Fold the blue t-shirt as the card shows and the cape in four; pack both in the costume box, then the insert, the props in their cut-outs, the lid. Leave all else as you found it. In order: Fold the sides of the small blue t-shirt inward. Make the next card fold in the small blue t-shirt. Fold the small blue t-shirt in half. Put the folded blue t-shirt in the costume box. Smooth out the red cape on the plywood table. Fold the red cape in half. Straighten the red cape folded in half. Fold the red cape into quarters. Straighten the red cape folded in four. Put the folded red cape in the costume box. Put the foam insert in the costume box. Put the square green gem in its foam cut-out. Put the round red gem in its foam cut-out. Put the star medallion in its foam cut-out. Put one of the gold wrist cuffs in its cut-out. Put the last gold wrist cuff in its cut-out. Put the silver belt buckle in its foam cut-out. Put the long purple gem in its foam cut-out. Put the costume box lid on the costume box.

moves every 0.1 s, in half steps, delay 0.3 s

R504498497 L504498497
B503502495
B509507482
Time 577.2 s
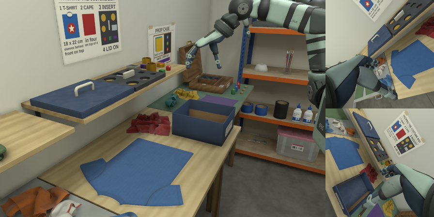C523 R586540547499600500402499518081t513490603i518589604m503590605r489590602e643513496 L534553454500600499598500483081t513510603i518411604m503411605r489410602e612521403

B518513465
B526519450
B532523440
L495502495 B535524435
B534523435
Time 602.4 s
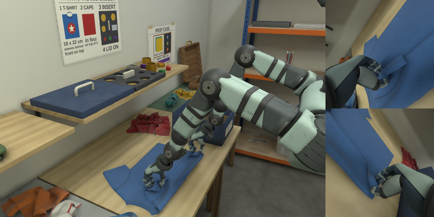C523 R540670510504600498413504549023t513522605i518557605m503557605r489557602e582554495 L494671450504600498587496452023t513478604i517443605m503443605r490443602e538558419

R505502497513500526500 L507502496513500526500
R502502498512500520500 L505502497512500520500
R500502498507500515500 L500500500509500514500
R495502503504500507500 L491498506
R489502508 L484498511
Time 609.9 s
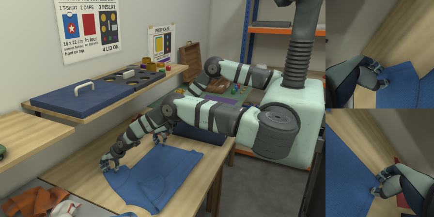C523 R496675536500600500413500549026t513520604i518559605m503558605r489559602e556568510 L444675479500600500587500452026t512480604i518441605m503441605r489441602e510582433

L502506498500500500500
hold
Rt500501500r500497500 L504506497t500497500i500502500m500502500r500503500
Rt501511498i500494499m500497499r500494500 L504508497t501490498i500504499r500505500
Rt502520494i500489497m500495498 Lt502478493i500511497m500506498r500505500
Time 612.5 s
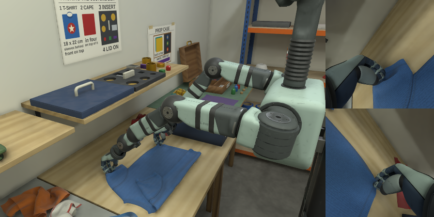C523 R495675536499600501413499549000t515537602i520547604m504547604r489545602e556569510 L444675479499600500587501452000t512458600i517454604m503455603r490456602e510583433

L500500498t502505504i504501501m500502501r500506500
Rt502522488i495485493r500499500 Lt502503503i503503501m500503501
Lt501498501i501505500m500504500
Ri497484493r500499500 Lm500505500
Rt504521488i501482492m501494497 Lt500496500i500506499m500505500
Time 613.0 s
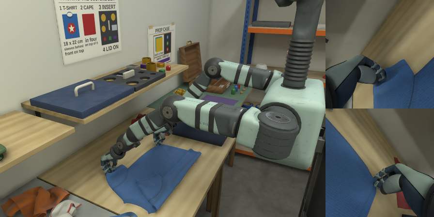C523 R495675536499600501413499549000t514538602i520548605m503545604r489544602e556569510 L443675479499600501588501452000t512463604i517454605m504457605r489461603e510583433

Lt501493498m500503499
Rr500499500 Lt502480492i498514494m501507496
Lt505468484i497520491m501510494
Ri501481492 Lt506467482i499521489m501510494
Li500520490
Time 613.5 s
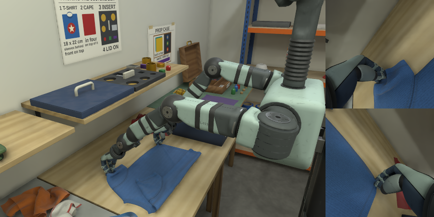C523 R495675536499600501413499549000t513539602i516549605m503545604r489543602e556569510 L443675479499600501587501452000t511462605i517457606m503460605r489462602e510583433

hold
hold
Rt503522488
Rm501493497
hold
Ri501480492
Rr500499500
R504502497i501480491
Rt503523487i500480491m501492496
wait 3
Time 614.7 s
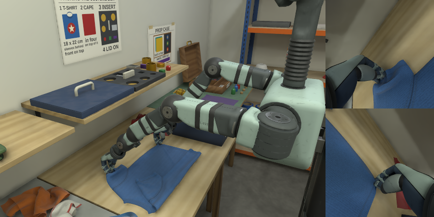C523 R495675536499600501413499549000t513539602i516549606m503545604r489541603e556569510 L443675479499600501587501452000t511459604i518460605m503461605r490462602e510583433

hold
Lt505476487i498514493m501506496r500497500
Lt503495496i500499499m500494499r499489501
Lt501517501i501483502m499482501r499478502
Lt501524501i501480501m499481500r499480500
Li499481499m500485501r501486499
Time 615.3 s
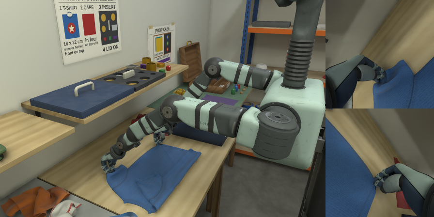C523 R495675536499600501413499549000t515539602i520548606m504545604r489541602e556569510 L443675479499600501587501452000t511459604i518459605m504460605r489461602e510583433

Lt501517500i498488498m501488500
Lt501513500i499496499m501491500
Lt501510500i500500501m500496500
Li500502501m500501500
hold
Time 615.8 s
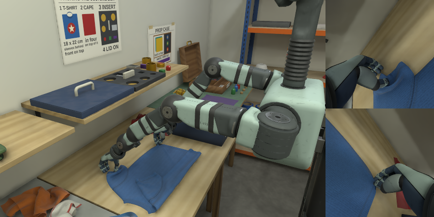C523 R495675536499600501413499549000t515539602i520548606m504545604r489541602e556569510 L443675479499600501587501452030t512481604i517437605m504438605r489438603e510583433

Lm500502500
L504500497t500502500
Lt500501501
L504500497t500500501
L505500497t500499501
L505500497500500498500t500498500
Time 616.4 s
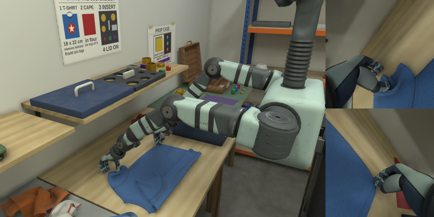C523 R495675536499600501413499549000t515539602i520548606m504545604r489541602e556569510 L443675479500600500587501452036t513487604i517439606m504438605r490438603e510583433

L504500499t499499500
Lt499499500
hold
hold
Lt500499500
hold
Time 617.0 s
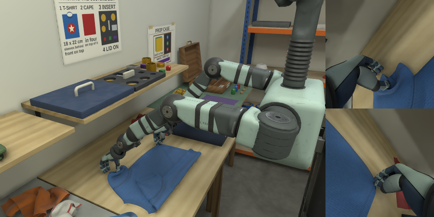C523 R495675536499600501413499549000t515539602i520548606m504545604r489541602e556569510 L444675479501600500587500452033t512484605i517439606m504438605r490438603e510582433

Lt500498500
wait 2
L502500498500500502500
L502498498501500504500
L502498500501500506500
L500496500504500507500t500499499
L498496500506500509500
L496496503506500511500
L495498503506500511500t500501500
L495496505504500511500
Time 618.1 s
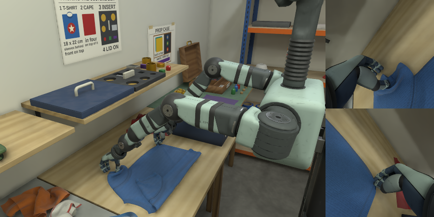C523 R495675536499600501413499549000t515539602i520548606m504545604r489541602e556569510 L444675479496600502587504452032t512482604i517439606m504438605r490438603e510581433

L489498506504500509500
L484498509
L478498511503500504500
L476498511t500500501
L478498511501500504500
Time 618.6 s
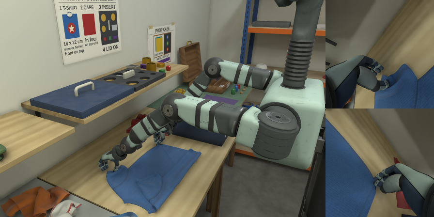C523 R495675536499600501413499549000t515539602i520548606m504545604r489541602e556569510 L441674481487599507587515452032t512483604i517439606m504438605r490438603e511584433

L484498509
L493490506500500500500
L500480500499500496500m500501500
L504478497497500495500t501501500i500499500m500500501r500499500
L509488494496500491500t500501500
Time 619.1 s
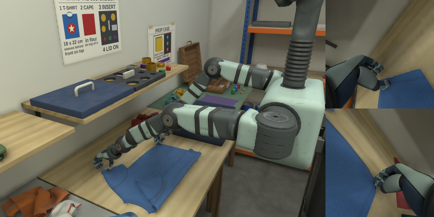C523 R495675536499600501413499549000t515539602i520548606m504545604r489541602e556569510 L435674484485599507586516452033t512483605i517439606m504438605r490438603e511590433

L513494493496500491500m500499500
L518498488494500491500
L523500485494500489500
L527498484494500491500
L525500485496500493500
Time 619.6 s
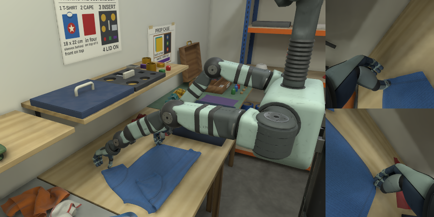C523 R495675536499600501413499549000t515539602i520548606m504545604r489541602e556569510 L436671483492600504587509452034t513484605i517438606m504438605r490437603e510586433

L518498490497500495500
L511498494
L505498497500500498500
L504500499
hold
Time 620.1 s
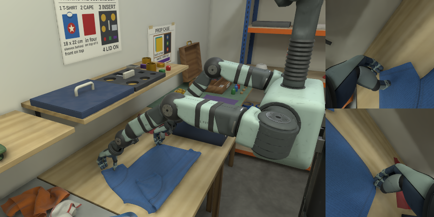C523 R495675536499600501413499549000t515539602i520548606m504545604r489541602e556569510 L442671480499600500587501451034t513484605i517438606m504437605r490437603e510581433

hold
L504502497
L505508497
L507512496
L505512497
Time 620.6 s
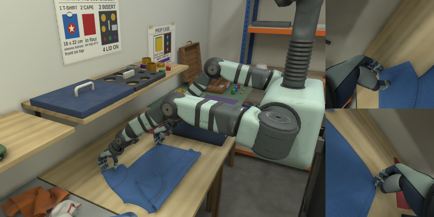C523 R495675536499600501413499549000t515539602i520548606m504545604r489541602e556569510 L442671480500600500587500452034t513484605i517438606m504437605r490437603e510581433

L505508497
hold
hold
hold
L502500500
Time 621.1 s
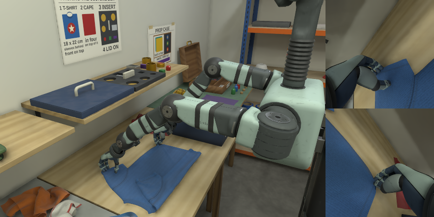C523 R495675536499600501413499549000t515539602i520548606m504545604r489541602e556569510 L443674479500600500587500451034t513484605i517438606m504437605r490437603e510582433

L502502500
L502506500
L502506498
L504506497
L504508497t500500499
hold
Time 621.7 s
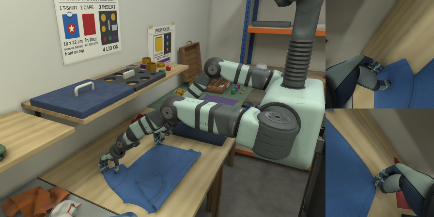C523 R495675536499600501413499549000t515539602i520548606m504545604r489541602e556569510 L443675479500600500587500452034t512484605i517438605m504437605r490437603e510583433

L504508497
Li501499500
Lt501499500i501498500m499500500
hold
L504508497
hold
Lm500499501
Lt500498501
Li500497501
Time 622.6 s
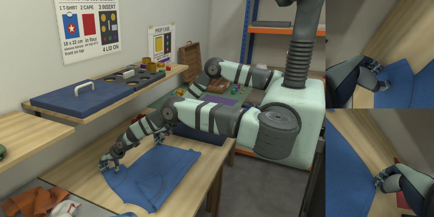C523 R495675536499600501413499549000t515539602i520548606m504545604r489541602e556569510 L443675480499600500587501452035t512484605i518437605m503438605r490437603e510584433

Lm500500501r500501500
Lt500496500i500503500m500503500r500504500
Lt501494499m500502500r500506500
Lt501487498i500507499m500504499r500506500
L505508497t502481495i499509498m501505498
Lt501483495i499509498m501505498r500503500
Lt501488496i500508498m500505499r500503500
Lt500494499
Lm500503500r500503500
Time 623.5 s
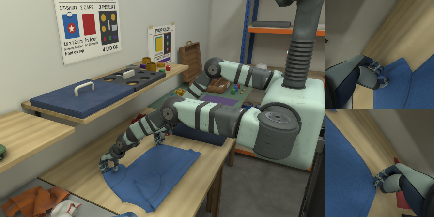C523 R495675536499600501413499549000t515539602i520548606m504545604r489541602e556569510 L443675480499600500587501452019t513474603i518443605m503442605r490443603e510584433

L504506497t500497500i500503500m500502500r500503500
Lt500497499i500504500m500503500r500503500
L504508497r500503500
Lt500499500i500502500m500501501r500503500
L505508495t500496499i500503499m500502500
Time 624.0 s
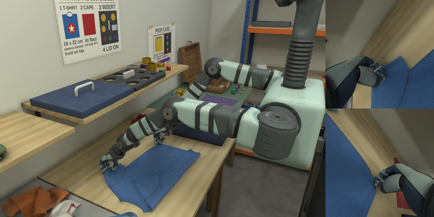C523 R495675536499600501413499549000t515539602i520548606m504545604r489541602e556569510 L443676480499600500587501452002t514463601i518450603m503448603r490448603e510584433

Lt500494498i500504499m500502500r500502500
Lm500503500
Li499505499
Lt500494498r500501500
Lt501493498i499506499m500502500r500502500
L505510495
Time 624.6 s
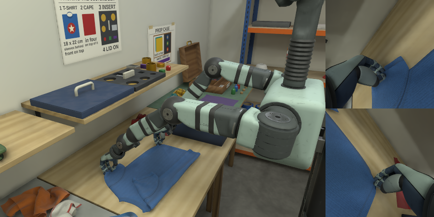C523 R495675536499600501413499549000t515539602i520548606m504545604r489541602e556569510 L443676480499600500587501451000t513463601i517452604m503452604r490452603e510584433

L505510495t501492497i500507498
Lm500502499r500502499
Lt501491497
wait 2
Lt501491496i500508497m500503499
L505508495
R502500498500500500500 L505506495
R502498498500500502500 L505502497500500500500
R502494498503500504500 L507496496502500502500
R504490497503500505500 L509488494503500504500r500501500
R504486497503500505500 L507480494503500505500
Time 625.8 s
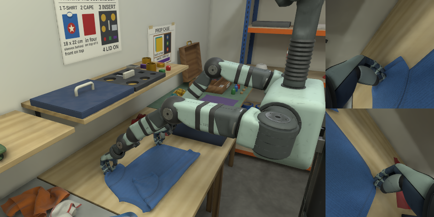C523 R495675536499600501413499549000t515539602i520548606m504545604r489541602e556569510 L443675480499600500587501452000t514463602i518452604m503454604r490455602e510584433

R505484497504500507500 L507474494504500509500
R507484494506498509500 L511472494504500509500
R509484494506498509500 L514470491506500509500
R509482494506500511500 L516470489506500509500
R511484492504500511500 L518472488506500511500
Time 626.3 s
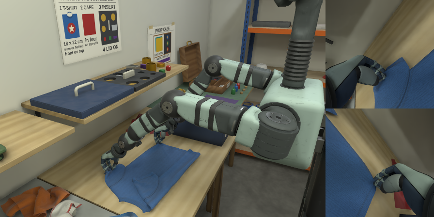C523 R496672536493600504413492549000t515540602i520548606m504545604r489541602e556566509 L444671479494600503587507452000t514463602i518452604m503454604r490456602e511576433

R511486492504500511500 L520472488506500511500
R514486491506500511500 L525472483506500511500
R518486488507500513500 L533472479507500513500
R522486487507500513500 L540474476507500513500
R523486485506500511500 L543476473506500511500
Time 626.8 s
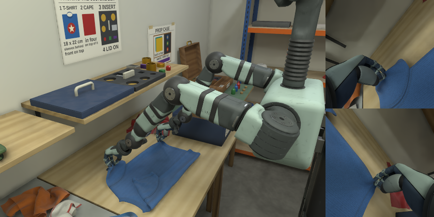C523 R498668534483598509414481548000t515540602i520548606m504545604r489541602e557562508 L448664476484598509586518452000t514463602i518452604m503454604r490456602e513565433

R523490485506500511500 L543482473506500511500
R523496485507500513500 L543488473506500511500
R523500485507502513500 L543496473506500511500
R525502485506502511500 L543504473506500511500
R526504487508500511500 L543510473507500513500
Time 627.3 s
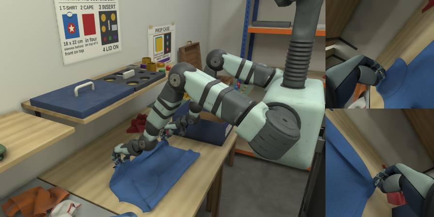C523 R502665531473595515417470546000t514540602i520548606m504545604r489541602e557560507 L457658470474595515583530454000t514463602i518452604m503454604r490456602e516557433

R525506485509500513500 L545514472507500513500
R523510485507500513500 L543518473506500511500
R522510487504500511500 L540518476506500511500
R518508488504500511500 L533518479506500511500
R516508489506500509500 L527518482504500509500
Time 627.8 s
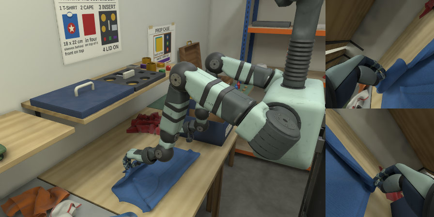C523 R509666527462590522421456544000t514540602i520548606m504545604r489541602e556566509 L470660462463590521579543456000t514462602i518452604m503454604r490456602e516559433

R514510491506500507500 L523518485504500509500
R513508491504500507500 L522520487504500507500
R511508494504500507500 L518520488504500507500
R511508494504500507500 L516518491503500505500
R507508496503500505500 L513514493503500505500
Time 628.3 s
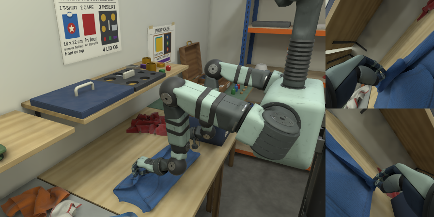C523 R513668525455586525425448541000t514540602i520548606m504545605r489541602e557573515 L476664458455586525575551458000t514462602i518452604m503454604r490456602e508568427

R505506497503500504500 L509512494503500505500
R505504497503500504500 L507510494
R504502497501500504500 L506508499502500502500
R504502497 L506506499502500502500
L504502499
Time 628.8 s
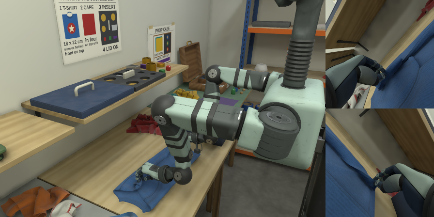C523 R514671524450582528428443539000t514540602i520548606m504545605r489541602e559580520 L479669456450582527572557460000t514462602i518452604m503454604r490456602e502580420

R502500498
hold
hold
hold
L505498497
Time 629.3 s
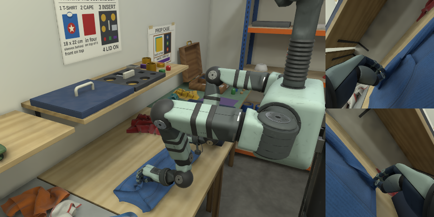C523 R515671523449581528429442539000t514540602i520548606m504545605r489541602e559581520 L480670456450582528571558460000t514462602i518452604m503454604r490456602e502581419

R500498500 L509498496
R498498500 L511498494
R498498500500502500500 L511498494498498500500
L507498496
hold
hold
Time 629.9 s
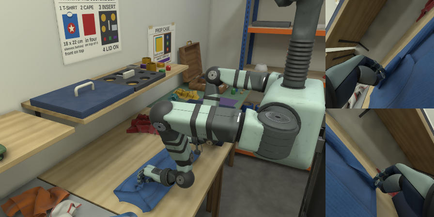C523 R514671524449581528429442540000t514540602i520548606m504545605r489541602e559581520 L481670455450582528572557460000t514462602i518452604m503454604r490456602e501583416

hold
hold
Rt502518490i497483493m500494497r500501500 Lt501493497i499507498m500501500r500499500
Rt500505497i497493496m500501499r500507500 Lt500502500i499501499m500496501r500494501
Rt498488502i497504499m500509500r500513500 Lt499512502i499494500m500491501r500493500
Rt498482503i495510500m500511501r500515501 Lt499515503i500492501m500490502r500490500
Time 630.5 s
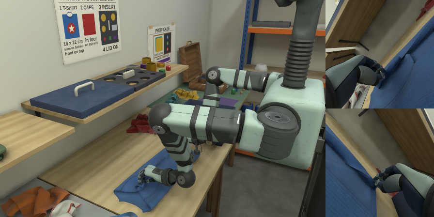C523 R514671524449581528429442540000t514540602i520548606m503545605r489541602e559581520 L481670454450582527572557460000t514462602i518452604m503454604r490456602e501583415

Rt499480503i498510500m500511501r500509500 Lt499514502i500492501m500493501r500492500
Rt500488502i498507501m500505501r500505499 Lt500507501r500494500
Rt500496500
Ri499500500r500501500
Ri500499500
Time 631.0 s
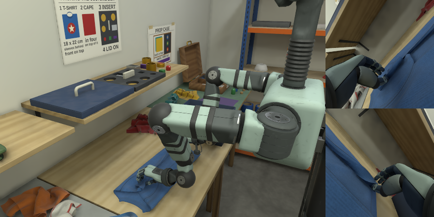C523 R514671524449581528429442540020t512523604i519556605m503557605r489556603e559581520 L481670454449582527572557460020t512477604i518444605m503444606r490445602e501583415

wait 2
R502498498500500498500 L502498500500500498500
R502496498499500494500 L500496502499500496500
R500494498496500491500 L499492506496502493500
R500494498493500487500e481462459 L499492506493502487500e528454556
R498492500491500484500 L496490509491500484500e545438572
R496490501490500480500 L492488510488498480500e561428579
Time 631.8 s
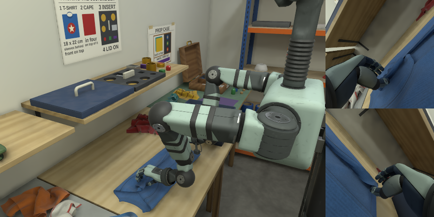C523 R514671524452583528427445540023t513522604i517556606m503557606r489557602e558578519 L481670455452583527573555460023t513478605i517443605m503443605r490443602e502580419

R496490501487500478500 L492486510487498478500e562430565
R498492500487500476500 L492488510487500476500e543438530
R498492500487500474500 L492492510487500476500e516450499
R496494499487498474500 L490494510487500476500e505462487
R496496499487498476500 L489496508487500476500
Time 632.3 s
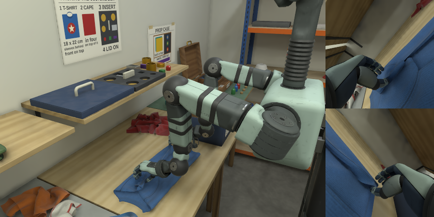C523 R513670524465592520420460545023t513522604i517556606m503557606r489557602e555567508 L480668457465592519580540456023t513478605i517443605m503443605r490443602e513565433

R498498500487500476500 L491498508487502476500
R498498500487500476500 L489500508487502476500
R498500500487500476500 L489506508487500474500
R498502502487500474500 L487510507487500474500
R500504502485500475500 L489510506487500476500
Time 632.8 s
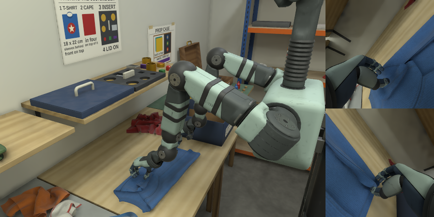C523 R513669524490599506413488548023t513522604i517556606m503557606r489557602e558556505 L477667459489599506587512452023t513478605i517443605m503443605r490443602e516555431

R500504500485500477500 L491510506485500477500
R500504500487500476500 L493508506487500476500
R502502500490500482500 L498504500490500480500
R505502497493500487500 L503500495493500487500
R513502493496500493500 L514498489497500495500
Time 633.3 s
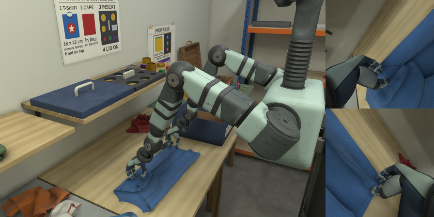C523 R513670524513599493413515548023t513522604i517556606m503557606r489557602e559556508 L475670461513599493586486452023t513478605i517443605m503443605r490443602e514557429

R518502488 L525498485
R522500487 L535498481
R523500485 L536498478
R523500485 L536498478
R524500487 L536498476
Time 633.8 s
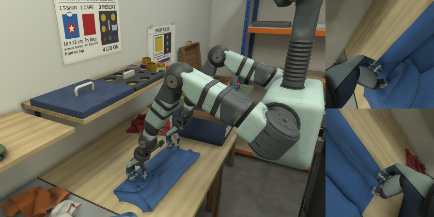C523 R515671522522597488415525547023t513522604i517556606m503557606r489557602e559556508 L477670459521597489585476452023t513478605i517443605m503443605r490443602e513556428

R522498487 L538498476
R522498487 L540498476
R524498487 L538498476
R524500487t500498501i500502500m500501500r500502500 L534498477t500501500i500499500m500498500r500498500
R520498488t500495501i500506500m500505500r500505500 L525496483t500505500i500495500m500495500r500495500
